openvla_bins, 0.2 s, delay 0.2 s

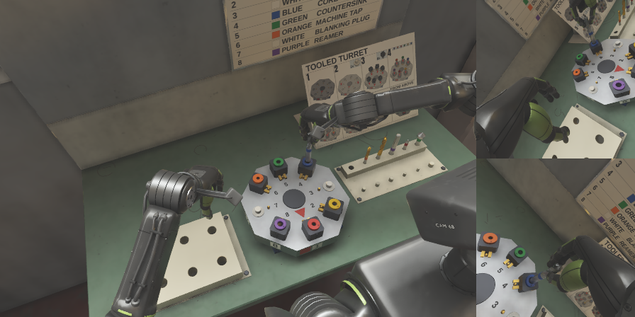R 202 -59 926, 5 57 82, -57 -66 49, 8, tips 15 34 125, 25 56 125, 6 58 125, -10 42 57, -22 42 52. L -59 97 769, 10 62 78, -18 78 -60, 58, tips 15 -10 125, 24 -83 126, 6 -83 125, -10 -40 66, -21 -40 59. Base. Camera 929, -10 -62 -78

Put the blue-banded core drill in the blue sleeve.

128 130 131 128 128 128 0 128 128 128 128 128 128 128 128 128 128 128 128 128 128 128 128 128 128 128 128 128 154 128 128 128 128 128 128 128 128 128 128 128 128 128 128 128 128 128 128
